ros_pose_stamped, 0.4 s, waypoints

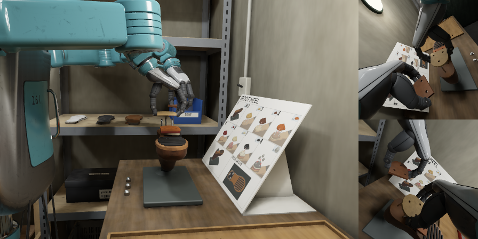R 467 102 213, 0 0 -100, 99 -10 0, 54, tips 15 11 124, 21 80 125, 4 80 125. L 529 196 227, 0 0 -100, -45 89 0, 53, tips 15 -10 124, 24 -78 125, 7 -78 125. Base. Camera 308 -702 314, 24 96 -15, 97 -24 2
right_pose: {position: {x: 0.4670, y: 0.1018, z: 0.2134}, orientation: {x: 0.742, y: 0.670, z: -0.003, w: 0.001}}
right_gripper: {position: 0.0545}
right_thumb: {thumb_x: 0.0152, thumb_y: 0.0108, thumb_z: 0.1241}
right_index: {index_x: 0.0207, index_y: 0.0802, index_z: 0.1254}
right_middle: {middle_x: 0.0038, middle_y: 0.0803, middle_z: 0.1252}
left_pose: {position: {x: 0.5286, y: 0.1959, z: 0.2270}, orientation: {x: -0.234, y: 0.972, z: 0.001, w: 0.000}}
left_gripper: {position: 0.0531}
left_thumb: {thumb_x: 0.0153, thumb_y: -0.0098, thumb_z: 0.1242}
left_index: {index_x: 0.0235, index_y: -0.0779, index_z: 0.1252}
left_middle: {middle_x: 0.0065, middle_y: -0.0780, middle_z: 0.1254}
base: {forward: 0.0000, left: 0.0000, turn_left: 0.000}

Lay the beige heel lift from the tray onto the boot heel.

right_pose: {position: {x: 0.4698, y: 0.1103, z: 0.2060}, orientation: {x: 0.741, y: 0.671, z: 0.000, w: 0.001}}
right_gripper: {position: 0.0400}
right_thumb: {thumb_x: 0.0153, thumb_y: 0.0220, thumb_z: 0.1232}
right_index: {index_x: 0.0213, index_y: 0.0730, index_z: 0.1241}
right_middle: {middle_x: 0.0040, middle_y: 0.0750, middle_z: 0.1243}
left_pose: {position: {x: 0.5287, y: 0.1956, z: 0.2271}, orientation: {x: -0.234, y: 0.972, z: 0.000, w: 0.000}}
left_gripper: {position: 0.0381}
left_thumb: {thumb_x: 0.0155, thumb_y: -0.0209, thumb_z: 0.1234}
left_index: {index_x: 0.0229, index_y: -0.0724, index_z: 0.1244}
left_middle: {middle_x: 0.0064, middle_y: -0.0729, middle_z: 0.1244}
